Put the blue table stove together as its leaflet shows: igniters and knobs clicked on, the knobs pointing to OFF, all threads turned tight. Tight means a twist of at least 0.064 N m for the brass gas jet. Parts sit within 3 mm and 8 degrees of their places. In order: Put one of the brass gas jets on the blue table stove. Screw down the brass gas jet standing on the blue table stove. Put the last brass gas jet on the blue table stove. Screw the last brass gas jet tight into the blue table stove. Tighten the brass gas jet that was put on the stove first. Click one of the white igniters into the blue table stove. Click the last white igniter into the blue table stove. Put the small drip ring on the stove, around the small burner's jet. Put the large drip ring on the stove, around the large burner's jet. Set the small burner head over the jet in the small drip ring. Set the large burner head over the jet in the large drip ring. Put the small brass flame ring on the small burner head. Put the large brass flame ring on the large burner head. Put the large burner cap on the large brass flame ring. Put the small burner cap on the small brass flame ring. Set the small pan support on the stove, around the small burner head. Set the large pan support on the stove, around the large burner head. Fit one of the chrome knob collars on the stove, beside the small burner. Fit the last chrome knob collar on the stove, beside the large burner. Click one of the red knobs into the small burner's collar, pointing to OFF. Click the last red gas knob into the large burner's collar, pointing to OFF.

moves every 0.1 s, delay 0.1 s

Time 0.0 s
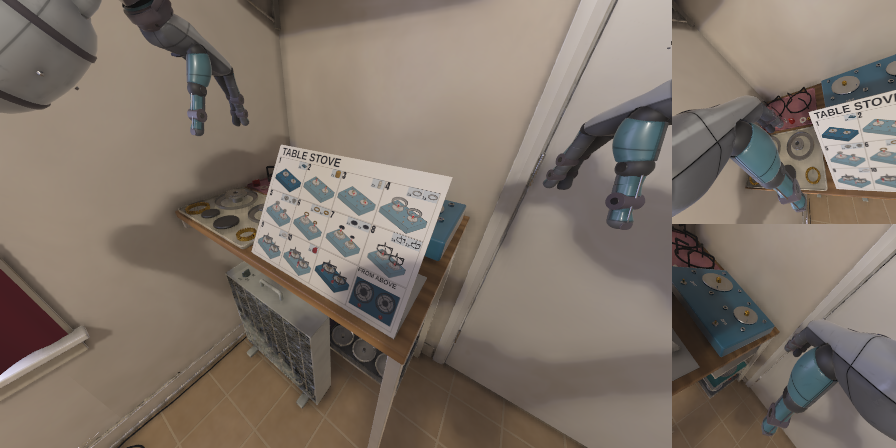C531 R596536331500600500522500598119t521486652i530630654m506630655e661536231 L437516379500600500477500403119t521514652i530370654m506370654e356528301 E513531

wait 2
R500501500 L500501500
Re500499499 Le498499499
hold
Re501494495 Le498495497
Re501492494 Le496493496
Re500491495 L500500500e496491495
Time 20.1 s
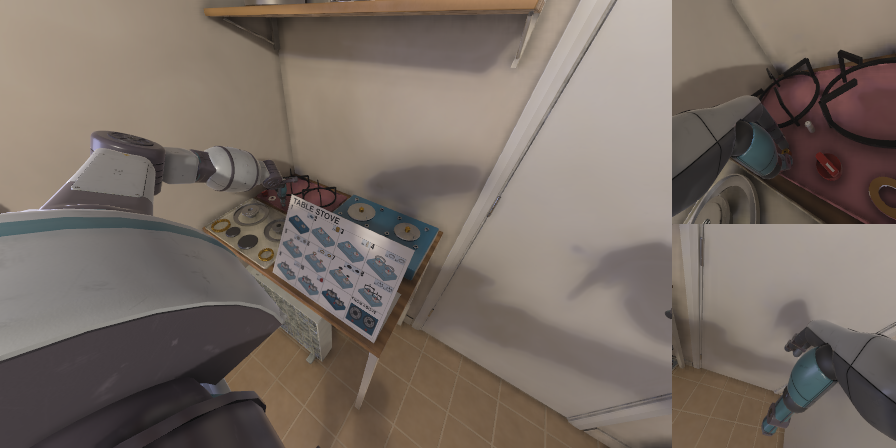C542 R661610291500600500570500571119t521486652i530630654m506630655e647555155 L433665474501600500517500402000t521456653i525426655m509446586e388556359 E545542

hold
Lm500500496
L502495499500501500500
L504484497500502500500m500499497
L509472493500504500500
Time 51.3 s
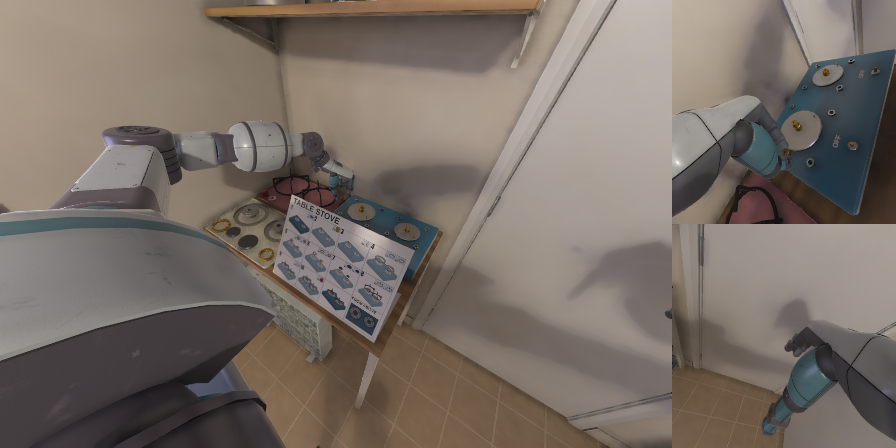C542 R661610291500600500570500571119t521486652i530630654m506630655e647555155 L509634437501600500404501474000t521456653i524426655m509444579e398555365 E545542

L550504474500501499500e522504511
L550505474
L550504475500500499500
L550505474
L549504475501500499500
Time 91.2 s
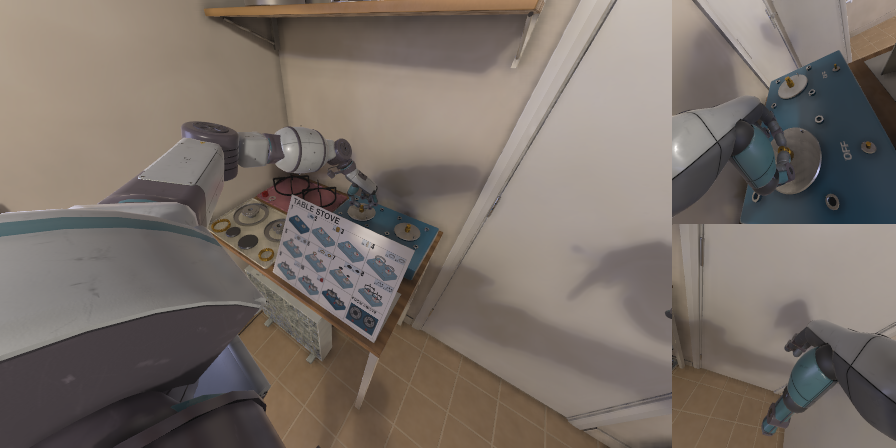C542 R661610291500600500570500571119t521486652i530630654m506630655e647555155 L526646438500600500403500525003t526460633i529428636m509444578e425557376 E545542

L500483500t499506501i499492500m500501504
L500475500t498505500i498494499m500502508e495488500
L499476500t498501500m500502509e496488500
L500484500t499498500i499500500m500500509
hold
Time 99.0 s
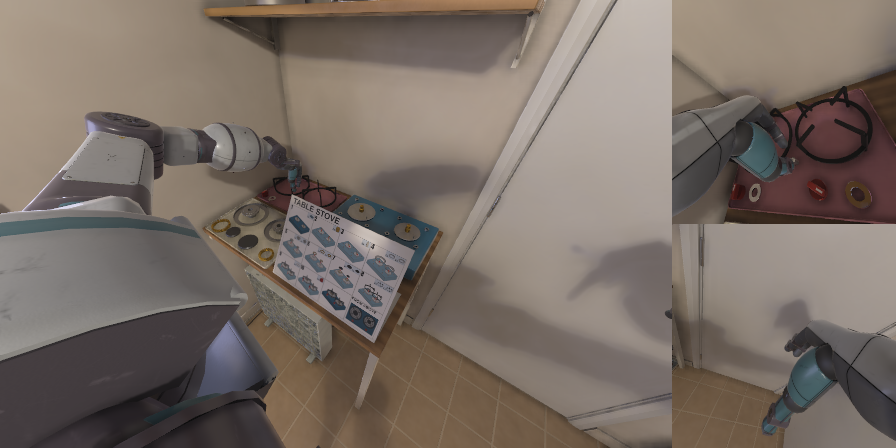C542 R661610291500600500570500571119t521486652i530630654m506630655e647555155 L451646479500600499481499402009t521463653i524421655m509445593e392548362 E545542

L507500505501482500500
L507502504500482500500
L506506504500486501500
L505510503500491501500
L503509502
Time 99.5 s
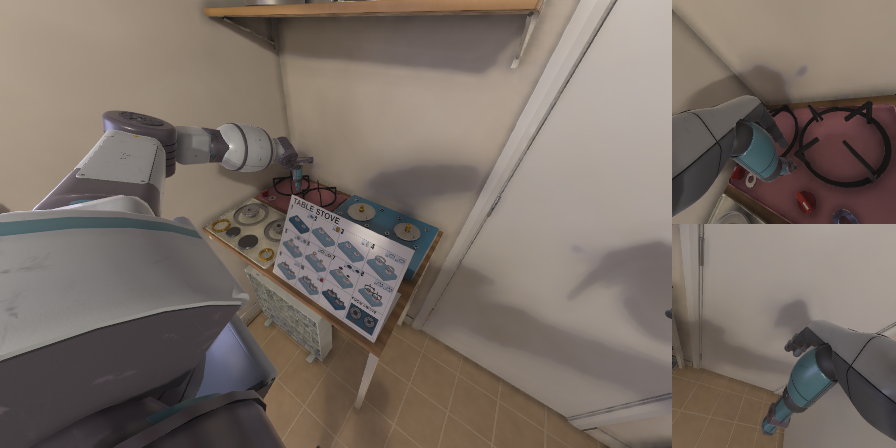C542 R661610291500600500570500571119t521486652i530630654m506630655e647555155 L454648481501600500507499400009t521463653i524421655m509445593e398549365 E545542

hold
hold
hold
L500500499500499500500
hold
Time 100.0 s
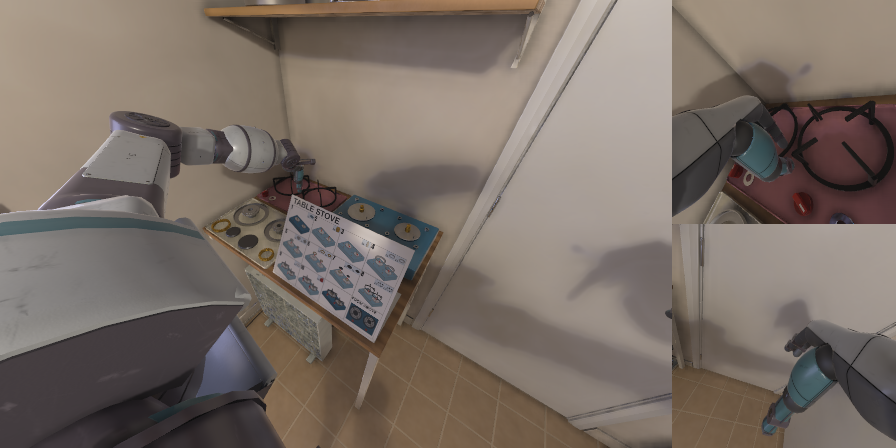C542 R661609291500600500570500571119t521486652i530630654m506630655e647555155 L454649481500600500509500400009t521463653i524421655m509445593e398549366 E545542

hold
hold
L500494501501507501500
L499488503501514502500
L498488506501518503500
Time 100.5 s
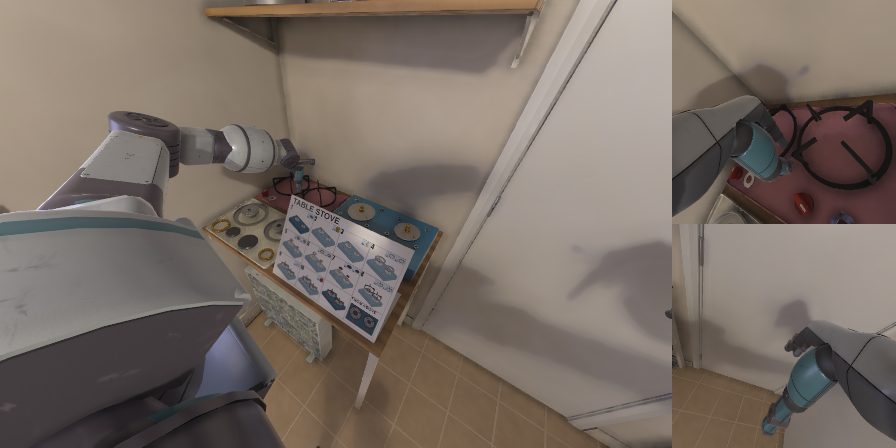C542 R661610291500600500570500571119t521486652i530630654m506630655e647555155 L454647481499600500500500400009t521463653i524421655m509445593e397549365 E545542

L497493509501518503500
L496499510501518502500e503498502
L496501511501518502500
L496502512501518502500
L497503511501518503500
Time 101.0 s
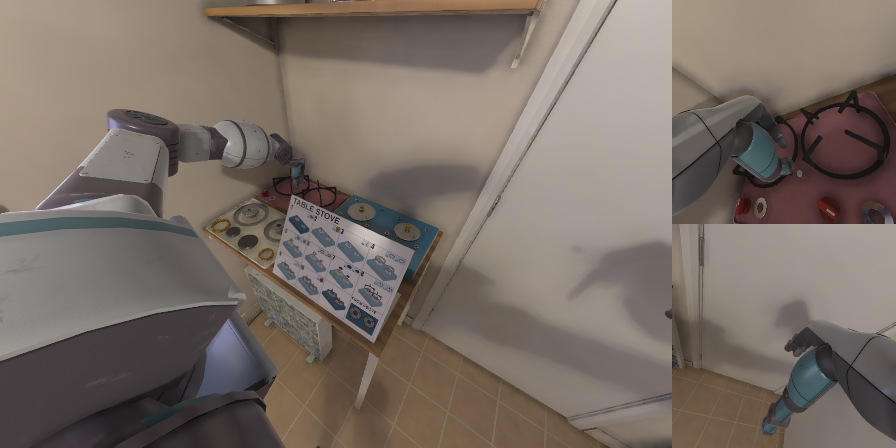C542 R661610291500600500570500571119t521486652i530630654m506630655e647555155 L452645486494600503468501405009t521463653i524421655m509445593e399549366 E545542

L496503510501517503500
L496503510501517503500
L495504511501518502500
L496505511501518502500
L496506512501518503500
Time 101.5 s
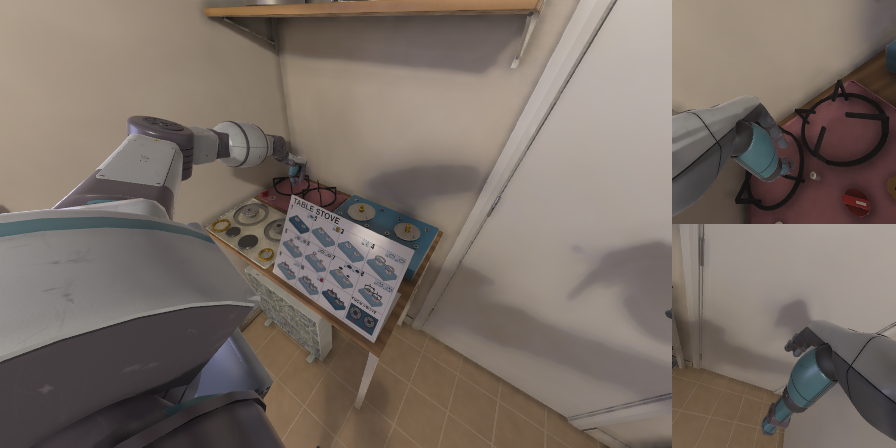C542 R661609291500600500570500571119t521486652i530630654m506630655e647555155 L450647492492599507443501418009t521463653i524421655m509445593e403552368 E545542

L496506512501516503500
L498504508501510501500
L499502503
L499500500500501500500
hold
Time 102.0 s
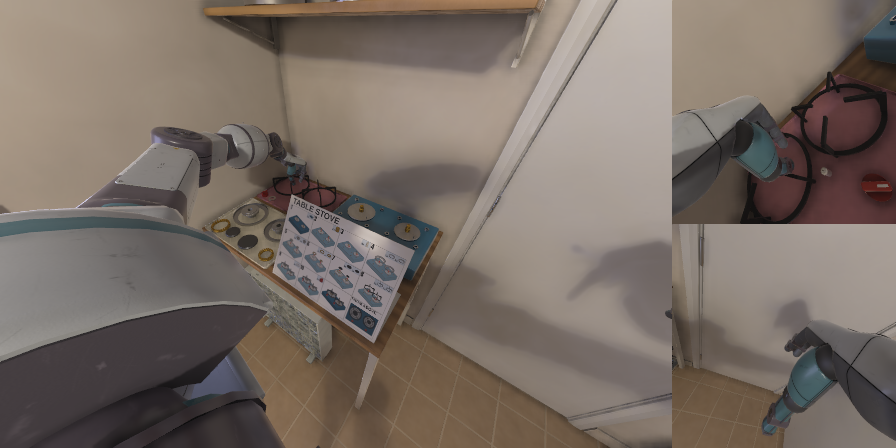C542 R661609291500600500570500571119t521486652i530630654m506630655e647555155 L449649496491599509429500429009t521463653i524421655m509445593e410558370 E545542

hold
hold
L500492496498500499500
L499486490497500497500
L497491480495500495500
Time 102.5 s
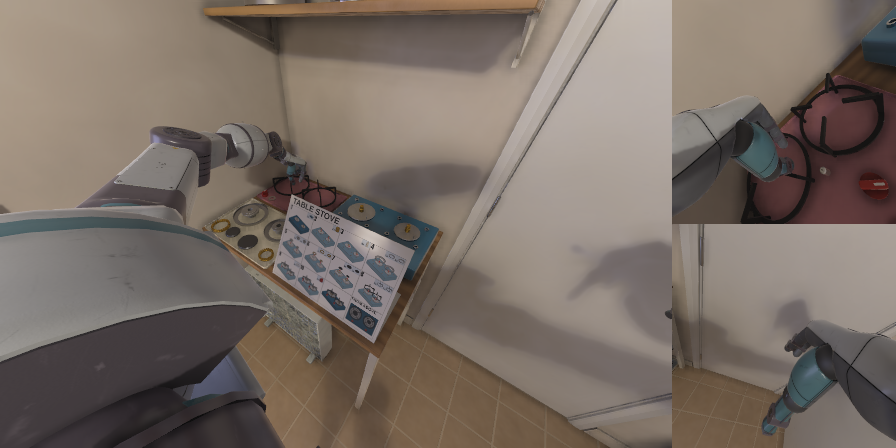C542 R661610291500600500570500571119t521486652i530630654m506630655e647555155 L449647494492599508429500430009t521463653i524421655m509445593e410558370 E545542

L496503472494500494500
L497509474494500494500
L498509481496500495500
L500506490
hold
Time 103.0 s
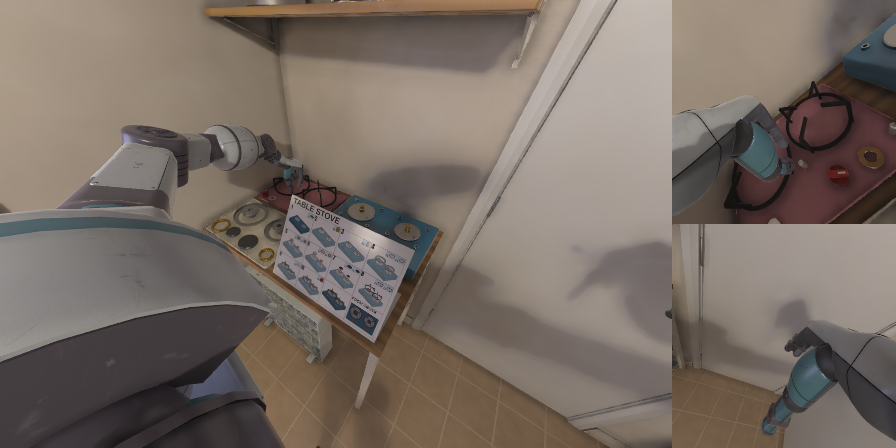C542 R661609291500600500570500571119t521486652i530630654m506630655e647555155 L448648483500600500429500430009t521463653i524421655m509445593e399556365 E545542

hold
hold
hold
L500509500e505500503
L500518499499500500500
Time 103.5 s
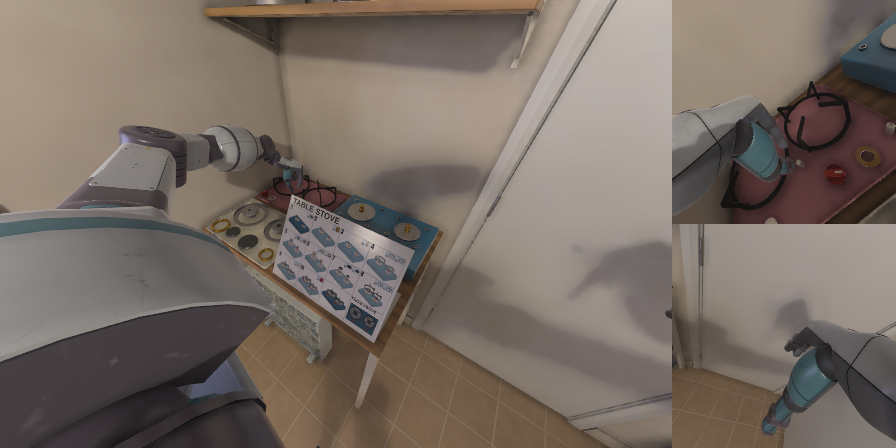C542 R661609291500600500570500571119t521486652i530630654m506630655e647555155 L448648483500600500429500430009t521463653i524421655m509445593e399556365 E545542

L501525499
L500528499
L501526500
L499521500
L500516500
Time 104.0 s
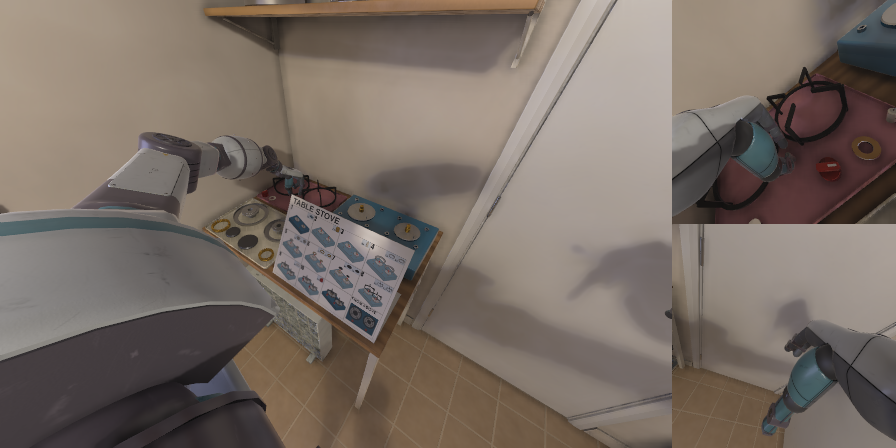C542 R661610291500600500570500571119t521486652i530630654m506630655e647555155 L448662482501600499429500430009t521463653i524421655m509445593e405561367 E545542

L500510500
L500505500
hold
hold
Lt500497500i500502500
Lt500494500i500505500
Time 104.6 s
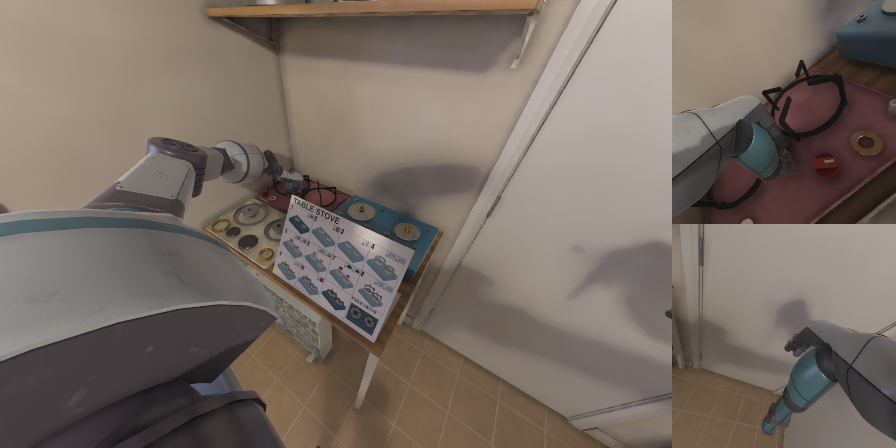C542 R661610291500600500570500571119t521486652i530630654m506630655e647555155 L448665483500600499429500430008t521462653i524421655m509445593e406563368 E545542

Lt500494500i500505500
Lt500494500i501506500
Lt500495500i501506500
Lt500499499i500502499
Lt501495498i501505498m500500499
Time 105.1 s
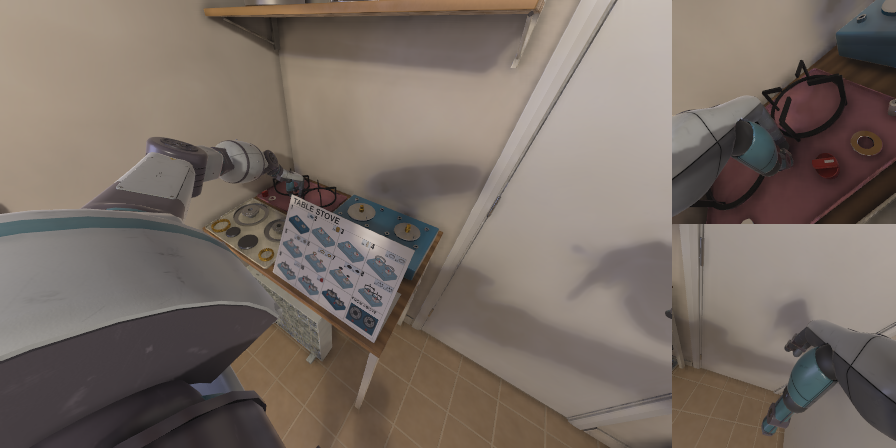C542 R661610291500600500570500571119t521486652i530630654m506630655e647555155 L448664483500600499429500430000t521457654i524427656m509445593e406563368 E545542

Lt501491497i501508497m500501496
Lt502489497i502510497
Lm500500496
Lm500500496
Lt501490497i501510497m500500496
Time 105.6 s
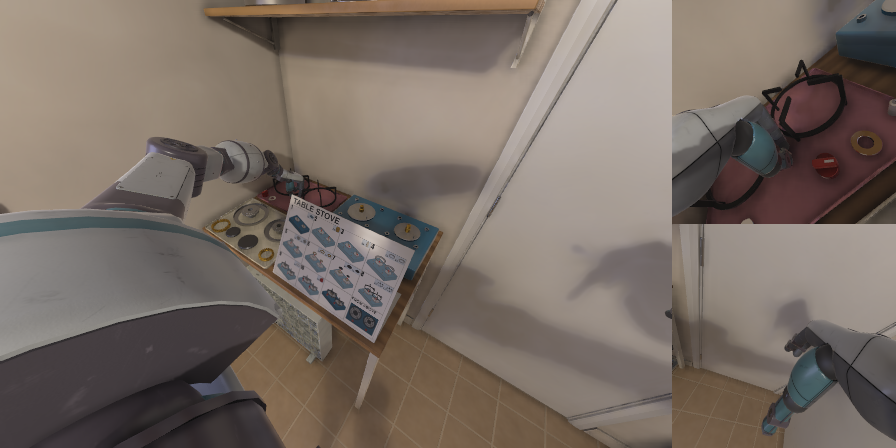C542 R661610291500600500570500571119t521486652i530630654m506630655e647555155 L448665482500600499429500430000t521455653i525428655m509446588e406563368 E545542

Lm500500496
hold
L500493500t502490497m500500496
L500481500500501500500
L500466496500502500500m500500497
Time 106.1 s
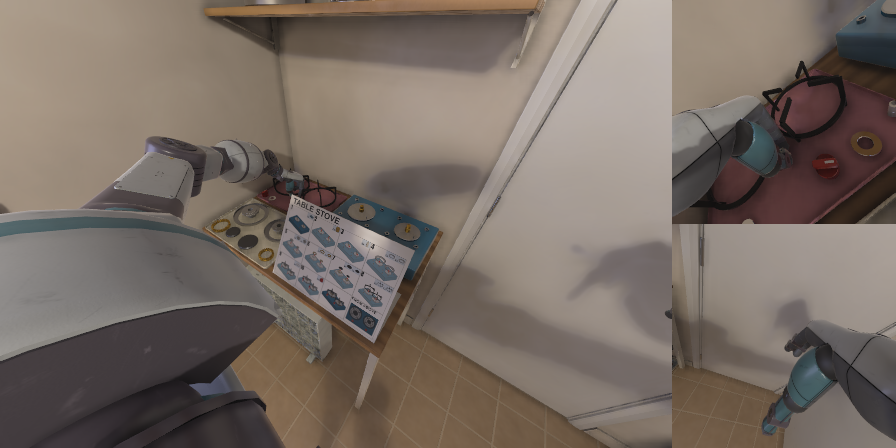C542 R661610291500600500570500571119t521486652i530630654m506630655e647555155 L448662482500600499429500430000t521455653i524428655m509446581e404561367 E545542

L501456489500503500500m500499498
L503454478500504499500
L505460465500504499500
L507470455500504499500
L509478449500505499500
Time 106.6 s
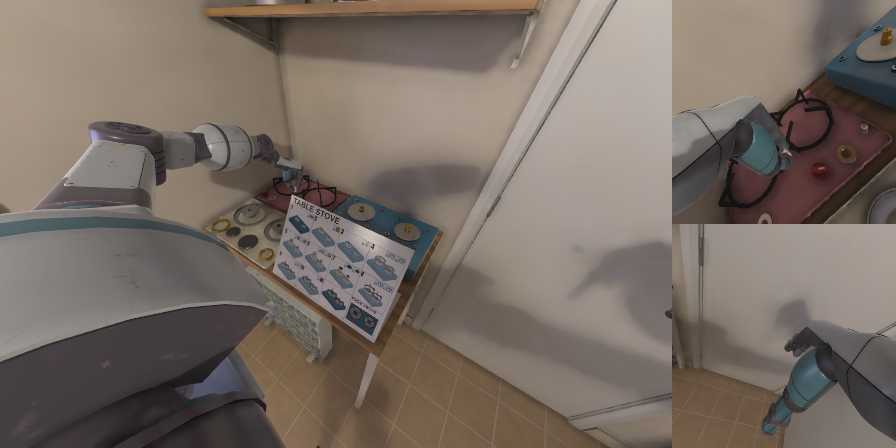C542 R661610291500600500570500571119t521486652i530630654m506630655e647555155 L450642470501600501425501434000t521455653i524428655m509445580e386550358 E545542

L514483448500505499500
L522487451499505499500
L533491456499505498500
L542495463499506499500
L549497471499506499500
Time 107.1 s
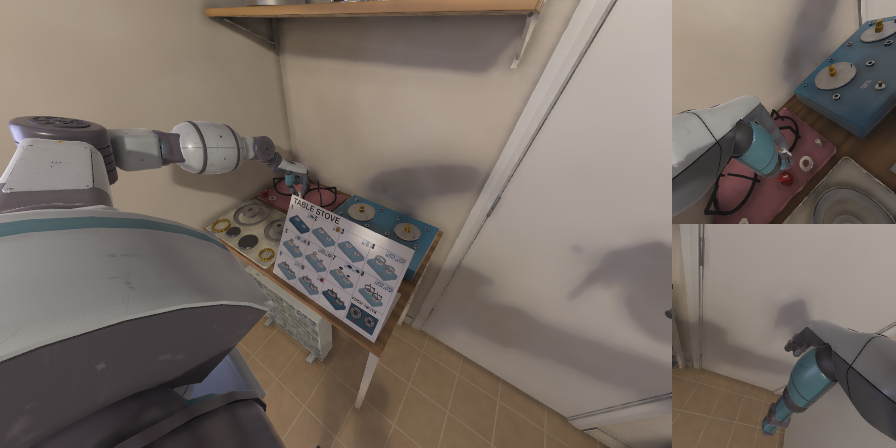C542 R661610291500600500570500571119t521486652i530630654m506630655e647555156 L463636446502600501419502441000t521455653i524428655m509445580e375545348 E545542

L553498478499506499500
L554500481500505499500
L555500483500505499500
L555499483500505498500e522504518
L555500484500505498500
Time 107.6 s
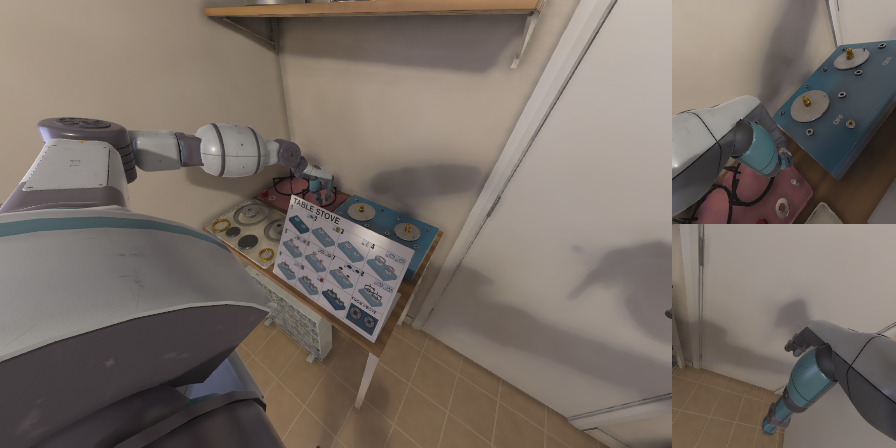C542 R661610291500600500570500571119t521486652i530630654m506630655e647555155 L489635437503600501414503449000t521455653i524428655m509445580e382548355 E545542

L557499484500505499500
L558501483500505499500
L553501485500504499500
L551501485501504499500
L545502486501503499500
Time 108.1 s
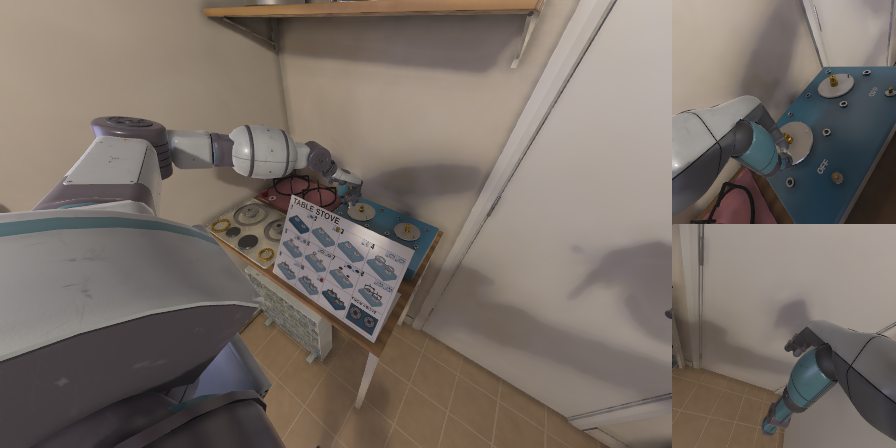C542 R661610291500600500570500571119t521486652i530630654m506630655e647555155 L515635430505600501411505455000t521455653i524428655m509445580e393550363 E545542

L537505488500503499500
L527509492e520502510
L516512495
L507511498501500500500
L501507499
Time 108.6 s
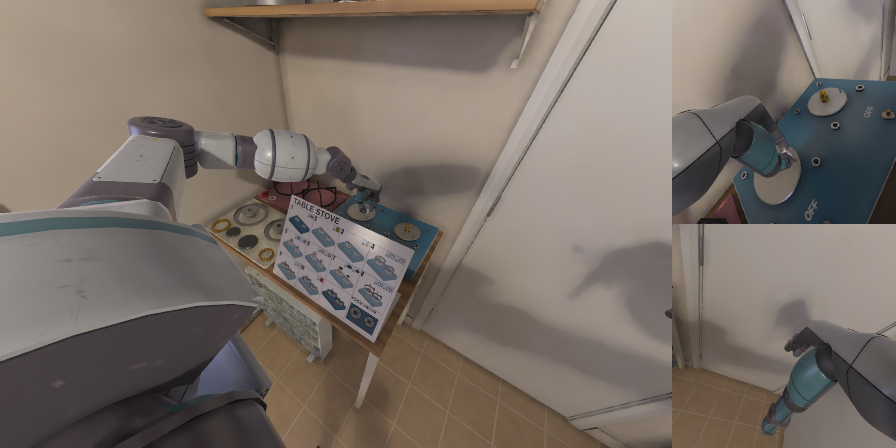C542 R661610291500600500570500571119t521486652i530630654m506630655e647555155 L529639425505600501409505458000t521455653i524428655m509445580e404552369 E545542

hold
hold
hold
hold
L500502500499500499500
L499503500499500498500
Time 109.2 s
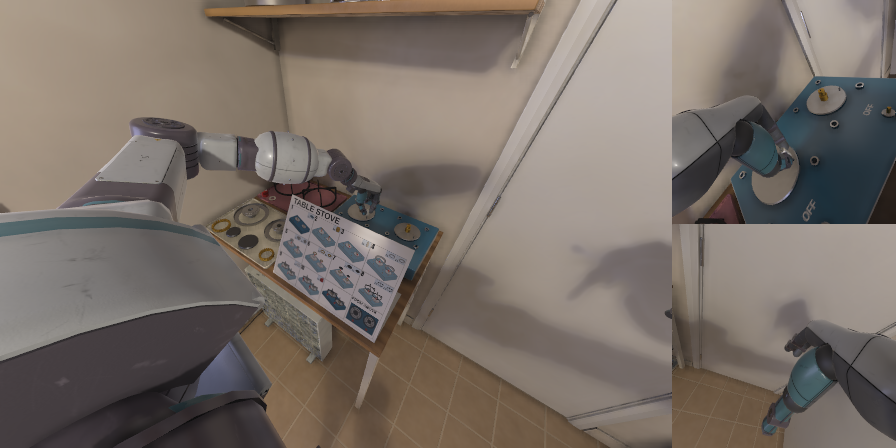C542 R661610291500600500570500571119t521486652i530630654m506630655e647555155 L530640425505600501409505458000t521455653i524428655m509445580e405552369 E545542

L499505500
L499504500
L500504500
L500504500
L501505500
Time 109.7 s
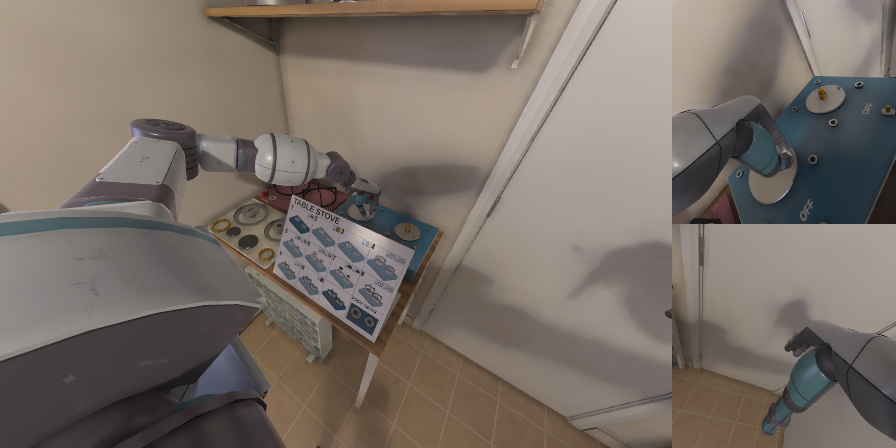C542 R661610291500600500570500571119t521486652i530630654m506630655e647555155 L529642425507600501410507458000t521455653i524428655m509445580e405553369 E545542

L500504500
L500504500
hold
hold
hold
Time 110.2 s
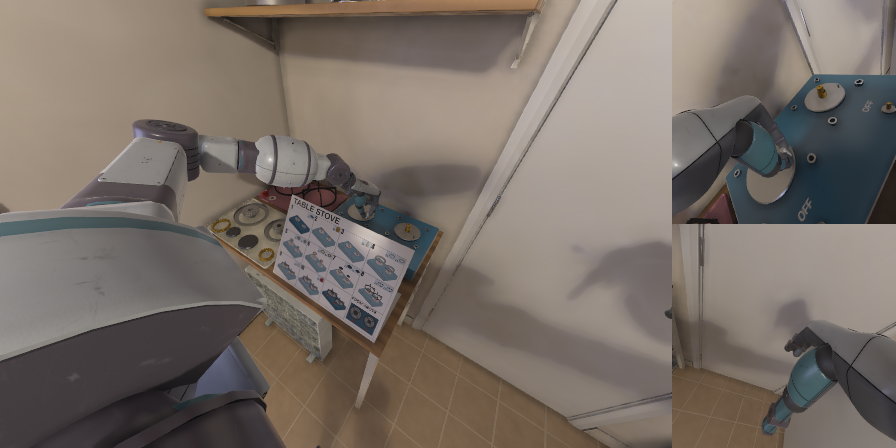C542 R661610291500600500570500571119t521486652i530630654m506630655e647555155 L530644425507600501410507458000t521455653i524428655m509445580e405553369 E545542

Lt503488496i502513495
Lt504481493i503520492
L500501500t505478492i504522491
L500502500
L500503500
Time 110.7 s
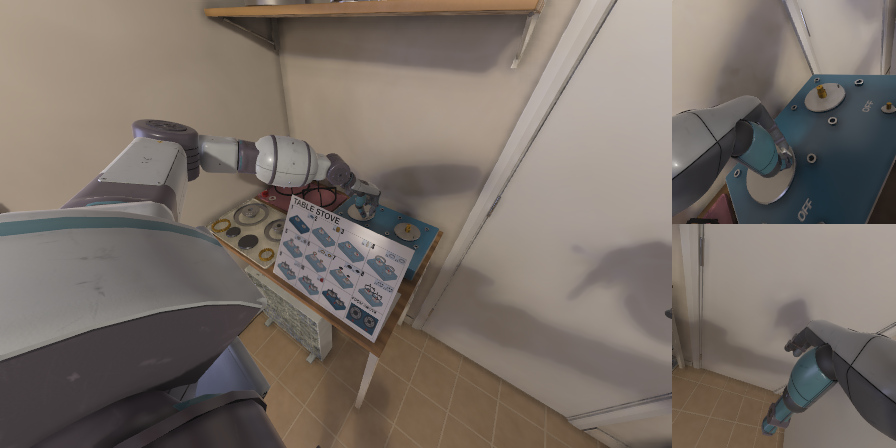C542 R661610291500600500570500571119t521486652i530630654m506630655e647555155 L529644425507600501410507458000t521455653i524429654m509445580e405553369 E545542

L500503500t504478492m500499499
L500503500
L500503500
L500503500
L500504500
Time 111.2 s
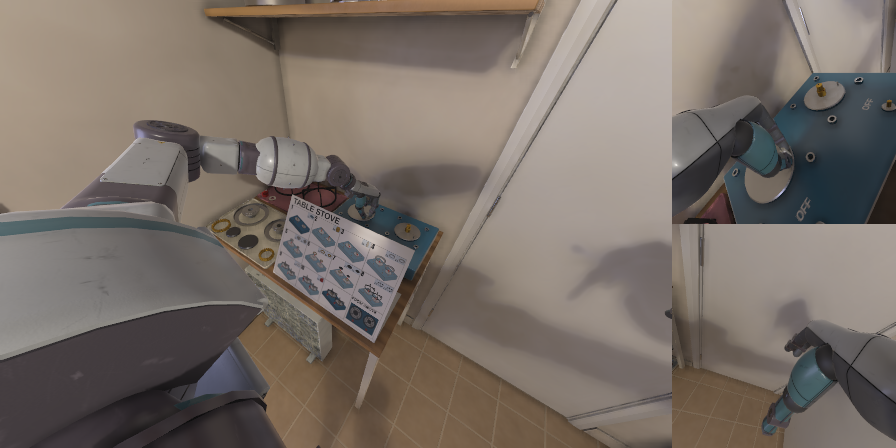C542 R661610291500600500570500571119t521486652i530630654m506630655e647555155 L529645425507600501410507458000t521455653i524429654m509444579e406554369 E545542

L500505500
L500505500499500500500
L500506500
L500507500
L500508500
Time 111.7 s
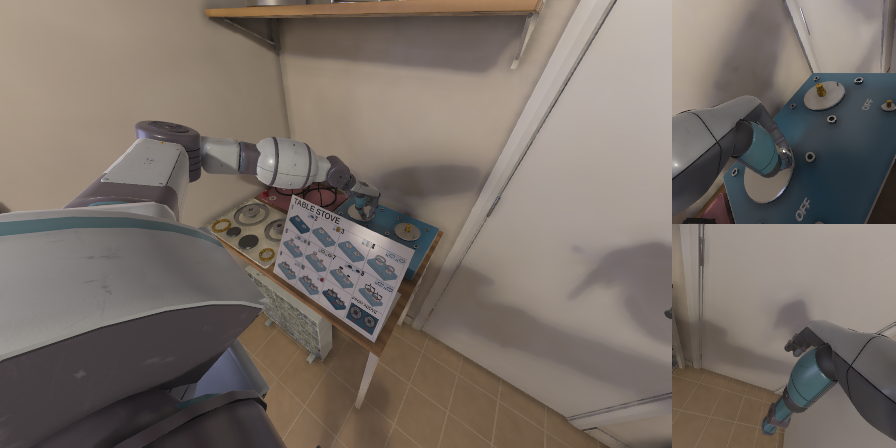C542 R661610291500600500570500571119t521486652i530630654m506630655e647555156 L530645426507600500410507458000t521454653i524429654m509444579e406554369 E545542

L500509500
R501501501 L500501501500500500500
hold
hold
R500498501
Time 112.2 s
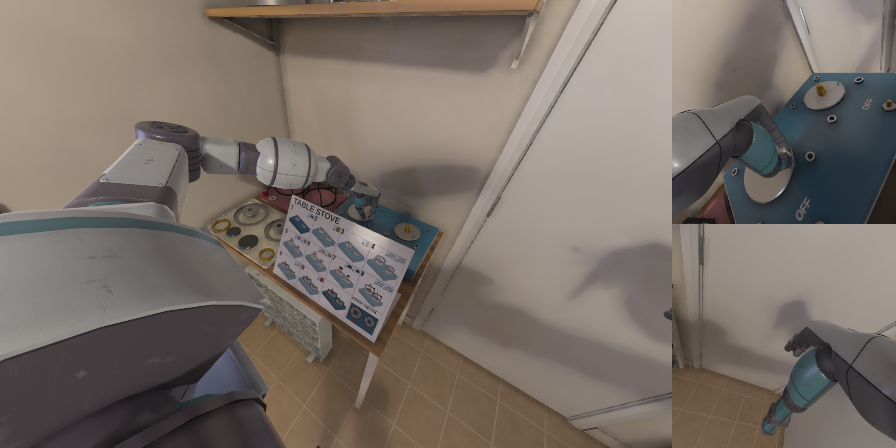C542 R661610291500600500570500571119t521486652i530630654m506630655e647555155 L529645425507600500410507458000t521455653i524429654m509444579e406554369 E545542

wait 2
L501502500t504480493i503519493
Lt502491497i501509497
Lt500501500i500499500
L500501500
L500501500i500499500
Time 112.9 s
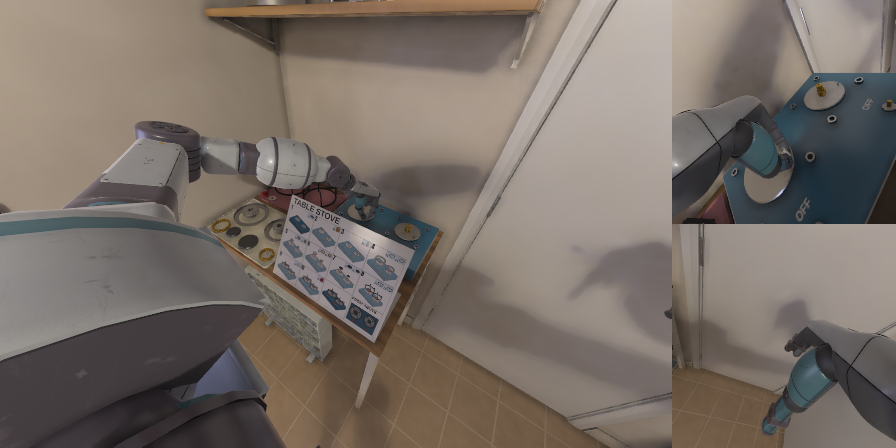C542 R661610291500600500570500571119t521486652i530630654m506630655e647555156 L530645425507600500410507458001t521457653i524427655m509444579e406554369 E545542

Lt501500500
Lt501501500i500498500
Lt501503500i500497500
hold
L500493500t500503500m500500501
L499480500500499501500t499503500i499498500m500499504
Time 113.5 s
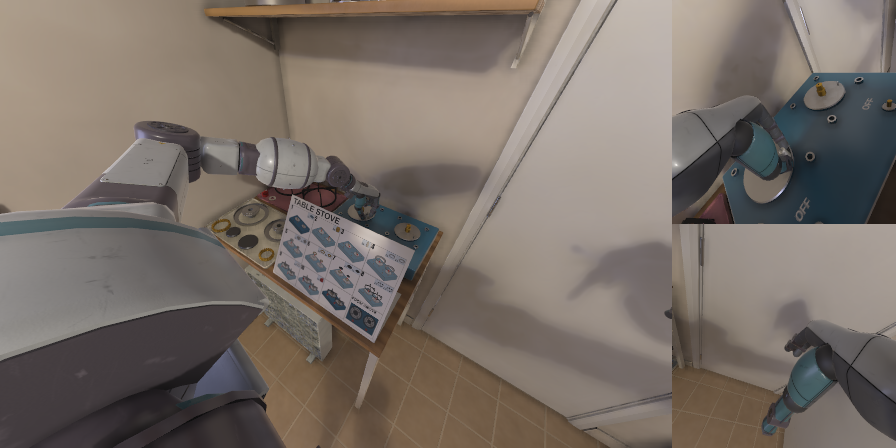C542 R661610291500600500570500571119t521486652i530630654m506630655e647555155 L529646425507600500410507458005t522460653i524424655m509444579e406554369 E545542

L489472505500498501500t500502500i499498500m500502508
L473475511500497502500i499498500m500502510
L457487517499496502500t500501500
L450500520499495502500m500500503
L448512521499495502500m500500503
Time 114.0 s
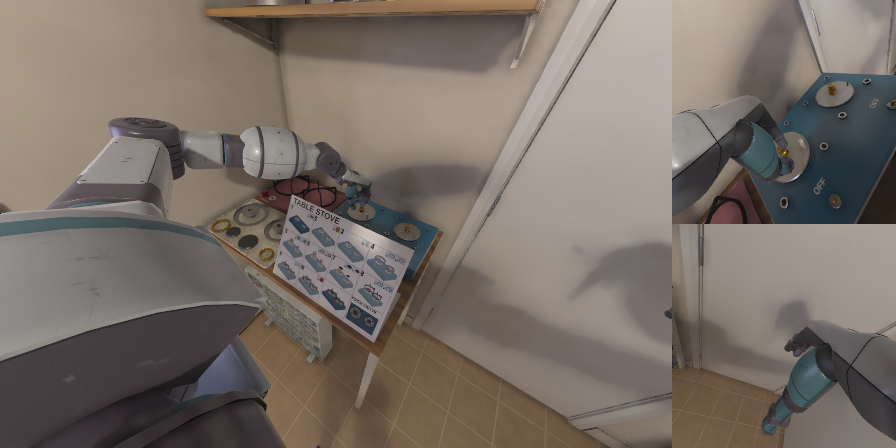C542 R661610291500600501570500571119t521486652i530630654m506630655e647555156 L517635430505600500412505453008t521462653i523421655m509446590e398551366 E545542

L449517521500495502500
L450517521500495502500
L450518521500495502500m500500501
L452517520500496502500
L456516517500497502500
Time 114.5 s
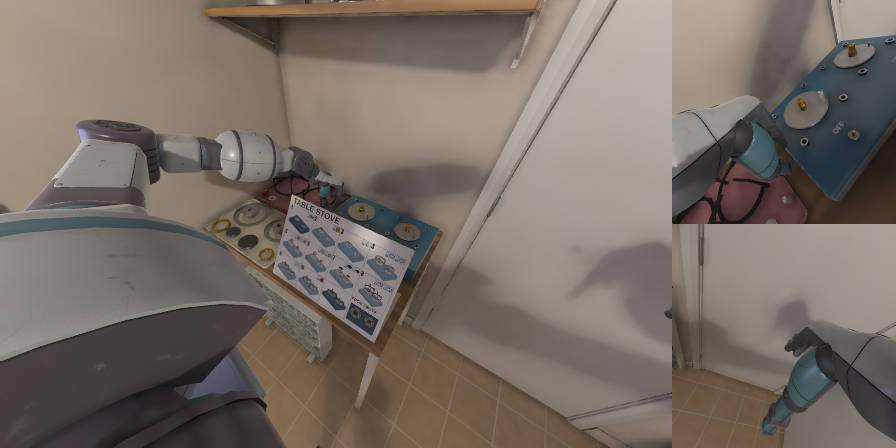C542 R661610291500600501570500571119t521486652i530630654m506630655e647555155 L489645441502600500416501446008t521462653i523421655m509446592e387551358 E545542

L464513514500497501500
L472510511499498501500
L483506508
L492503504500499501500
hold
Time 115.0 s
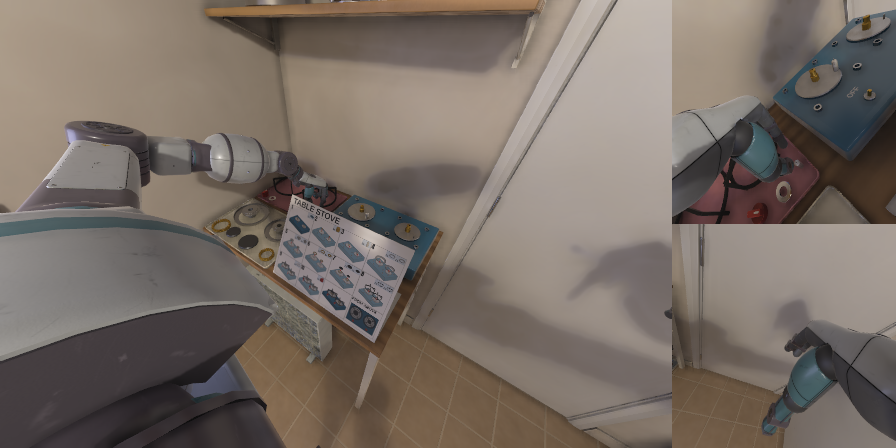C542 R661610291500600500570500571119t521486652i530630654m506630655e647555155 L477649446501600499418500443008t521462653i523421655m509446592e385550357 E545542

hold
hold
L500509500
L500518500
L500526500e508503505
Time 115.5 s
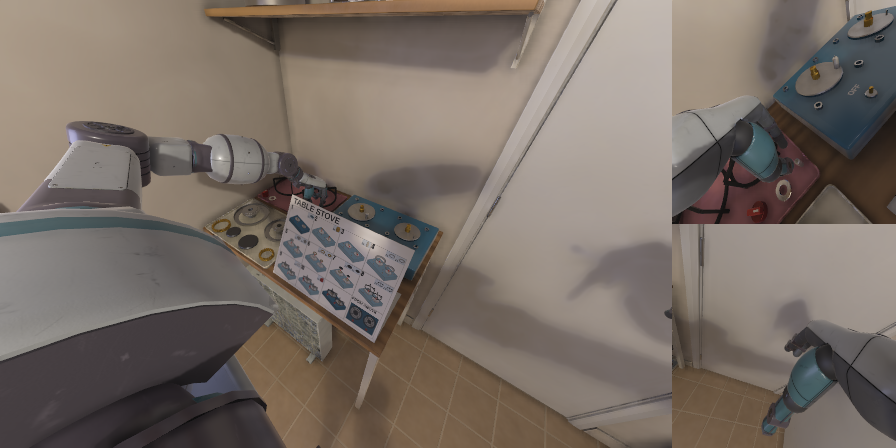C542 R661610291500600500570500571119t521486652i530630654m506630655e647555156 L477651446500600500418500443008t521462653i523421655m509446592e385551357 E545542

L500527500e509503506
L500524501
L499522499
L500515500
L500510500
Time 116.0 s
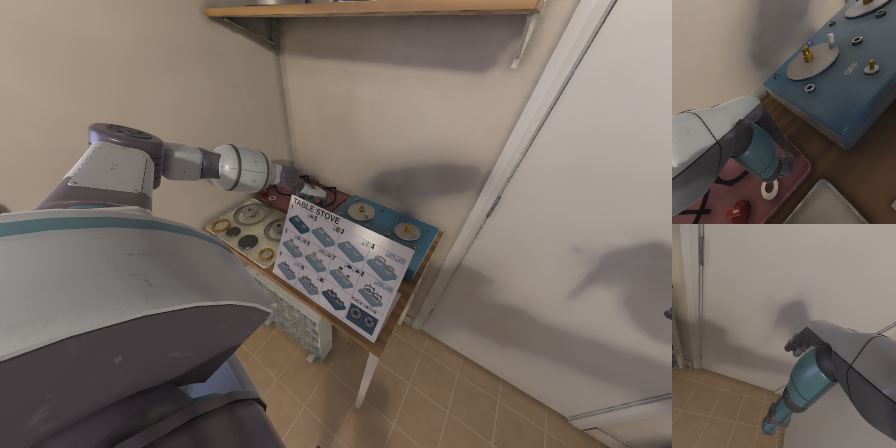C542 R661610291500600500570500571119t521486652i530630654m506630655e647555155 L477663446500600499418500443008t521462653i523421655m509446592e390554360 E545542

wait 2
L500500500
Lt500499500i500501500
Lt500496500i500504500
hold
Lt500496500i500505500
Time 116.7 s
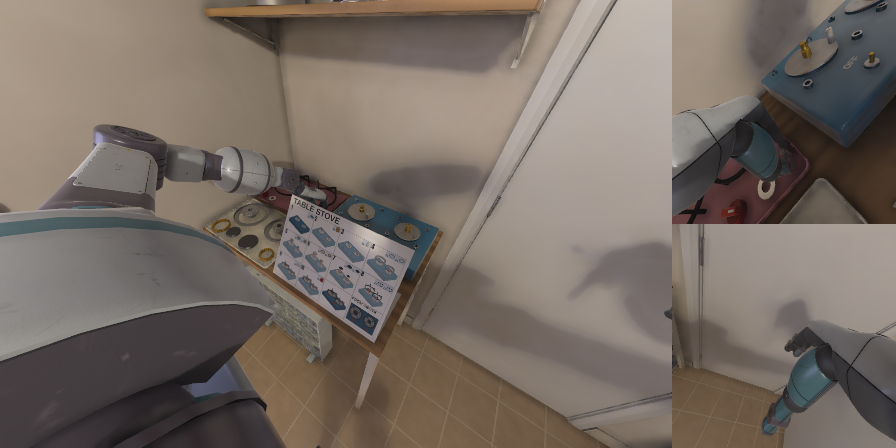C542 R661610291500600500570500571119t521486652i530630654m506630655e647555155 L477665446500600499418500443005t521460653i524424655m509446592e390554360 E545542

Lt500496500i501505500
Lt500496500i501505500
Lt500501500i500501500
Lt500497499i500504499m500500499
Lt501492497i501508497m500500496
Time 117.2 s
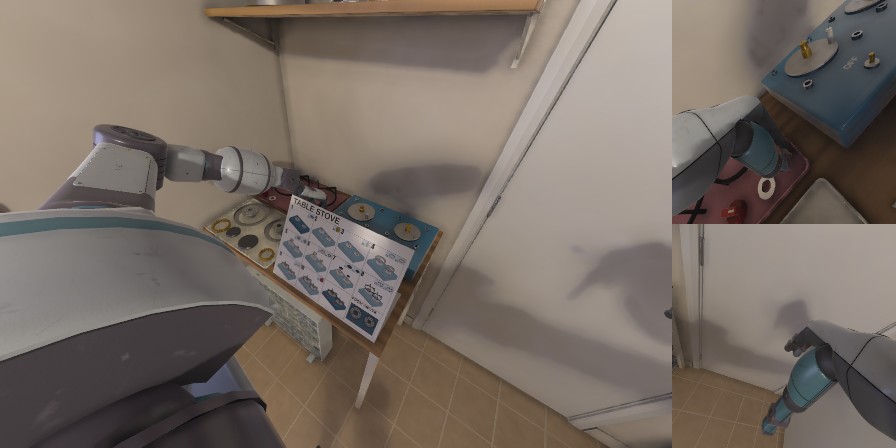C542 R661610291500600500570500571119t521486652i530630654m506630655e647555155 L477665446500600500418500443001t521458653i524428655m509446592e390554360 E545542

Lt501489497i502510497
Lm500500496
Li502510497m500500496
Lm500500496
Lm500500496
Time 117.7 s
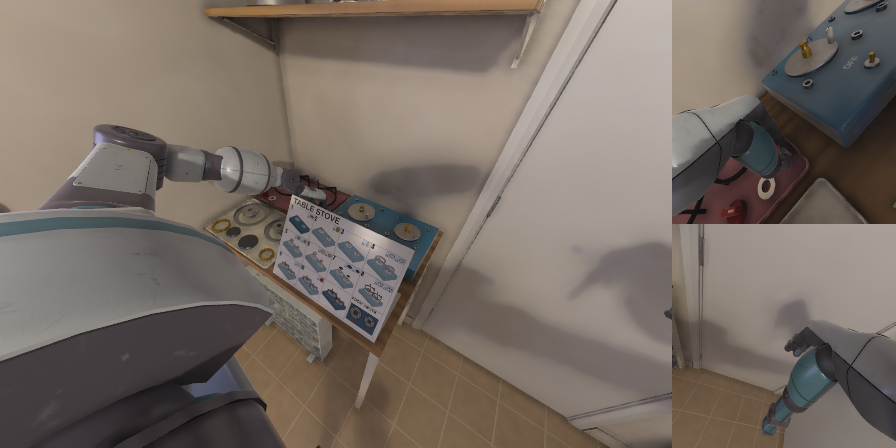C542 R661610291500600500570500571119t521486652i530630654m506630655e647555155 L477665446500600499418500443000t521456653i525429655m509446586e390554360 E545542

Lm500500496
hold
L500493500m500500497
L500480500500501500500
L504465498501502500500m500499498
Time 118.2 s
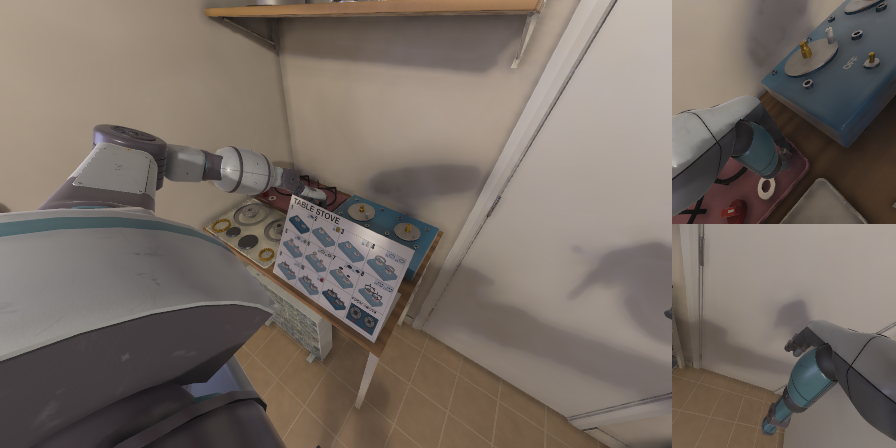C542 R661610291500600500570500571119t521486652i530630654m506630655e647555155 L477663446500600499418500443000t521456653i525429655m509446581e389553359 E545542

L512456494501503499500
L523457487500504499500
L534463482499505500500
L544473477499505500500
L550480475500505499500
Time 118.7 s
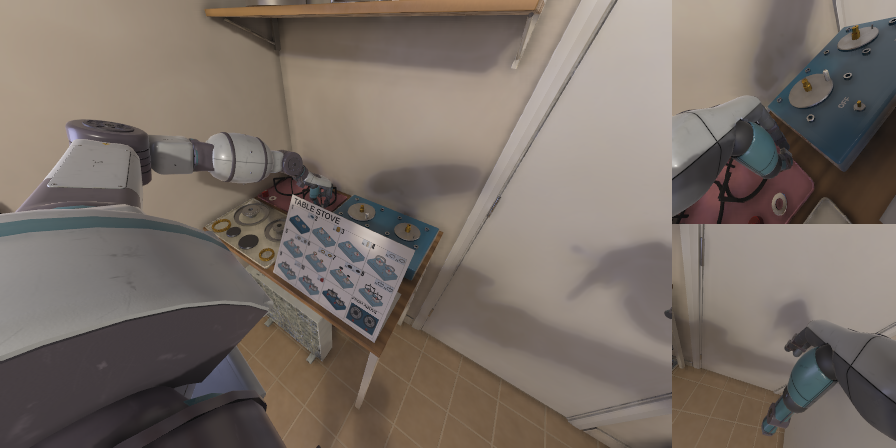C542 R661610291500600500570500571119t521486652i530630654m506630655e647555156 L485645442501600501415501447000t521456653i525429655m509445579e386550358 E545542

L551486474500505499500
L550487474500505499500e518499512
L550488473500505499500
L550487474500506499500
L551489473500506499500t502490497m500499499
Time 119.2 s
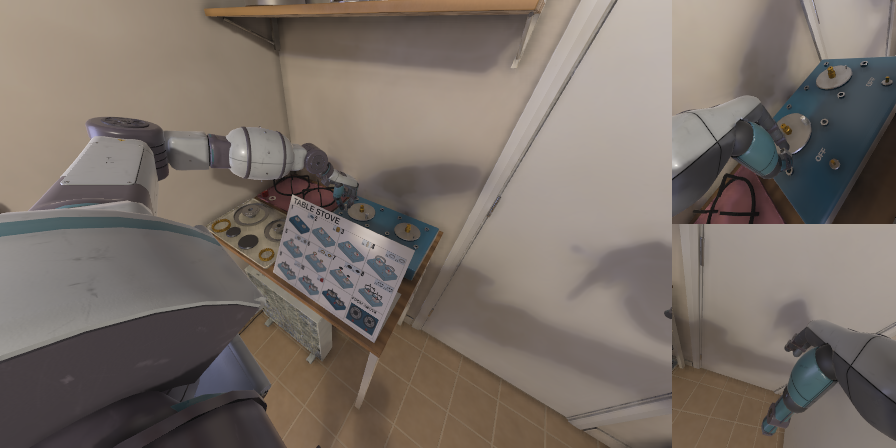C542 R661610291500600500570500571119t521486652i530630654m506630655e647555156 L510637429502600501411502455000t521456653i525429655m509445579e393550362 E545542

L551488473500506499500
L551488473500505499500
L551489473500505499500e529500514
L551488474500505499500e531499514
L551488473501505499500e533499514
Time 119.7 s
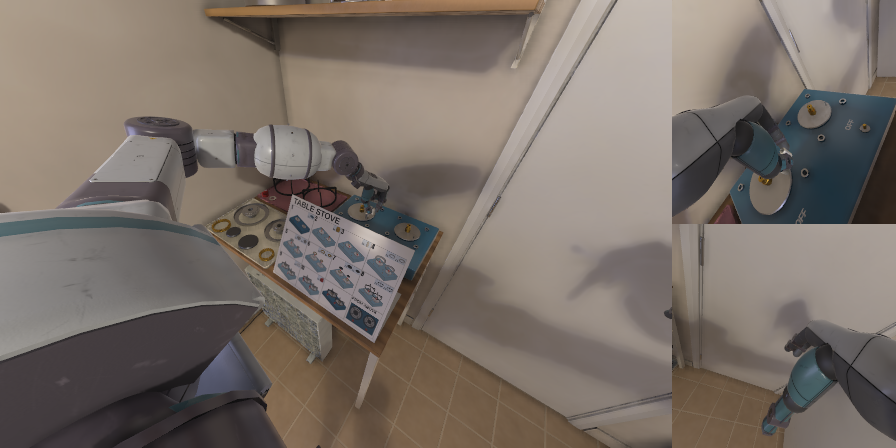C542 R661610291500600500570500571119t521486652i530630654m506630655e647555156 L536631416503600501407503464000t522456653i525429655m509444578e406551369 E545542

L550489473501505499500e534501513
L550490473500505499500e536501513
L548495475500504499500e537503511
L544510477500504499500e537507510
L533523482
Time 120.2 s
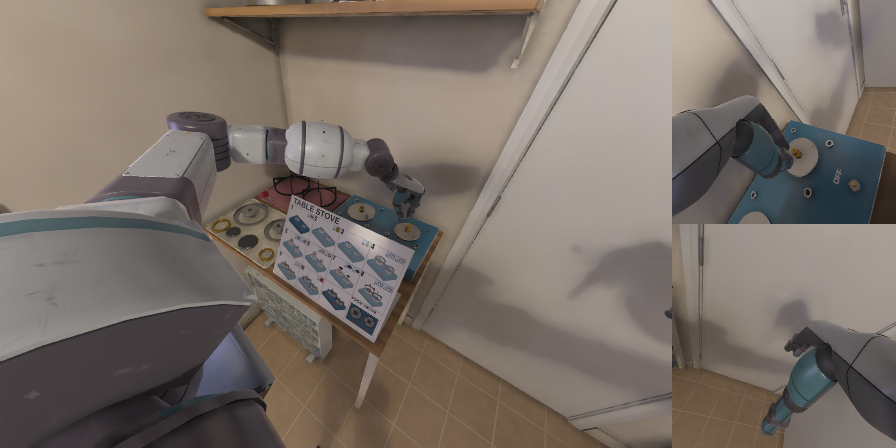C542 R661610291500600500570500571119t521486652i530630654m506630655e647555156 L563627401504600501404505472000t522456653i525429655m509444578e427552377 E545542

L519530490
L507529496
L500524500
L499516500
hold
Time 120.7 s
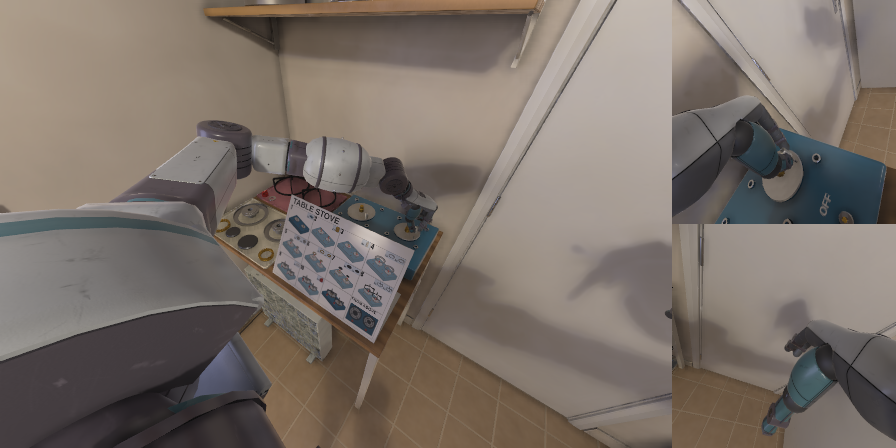C542 R661610291500600500570500571119t521486652i530630654m506630655e647555155 L571639397505600501404505474000t522456653i525429655m509444578e433557377 E545542

hold
hold
hold
L499501500
L499502501499501499500
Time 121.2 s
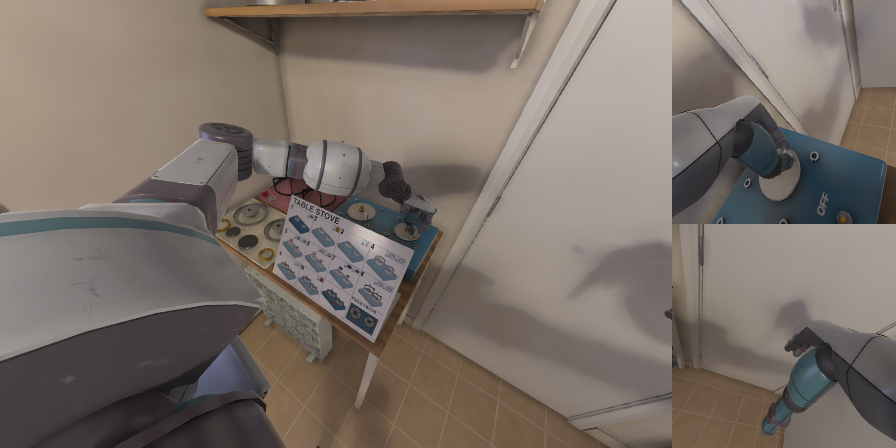C542 R661610291500600500570500571119t521486652i530630654m506630655e647555155 L571640397505600501404505474000t522456653i525429655m509444578e433558378 E545542

L500503501498501498500
L500504501498500499500
L500504500
L500505500499500500500
L500505500
